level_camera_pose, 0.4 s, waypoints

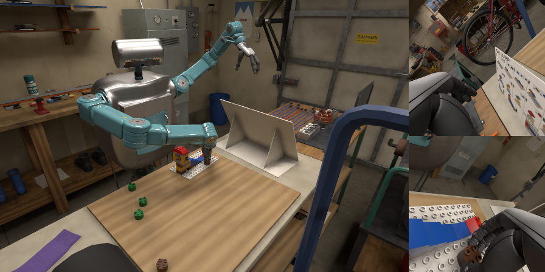R 17 615 966, -1 100 0, 15 0 99, 24, tips 15 26 124, 24 65 125, 7 64 125. L 222 250 1276, 0 100 0, -73 0 68, 96, tips 15 12 123, 21 -106 124, 4 -106 125. Base. Camera 657, 0 45 89, 100 -1 0
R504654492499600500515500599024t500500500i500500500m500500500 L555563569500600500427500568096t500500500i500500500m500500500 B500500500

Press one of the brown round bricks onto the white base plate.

R504657491499600501515500599009t502525492i498489496m499487495
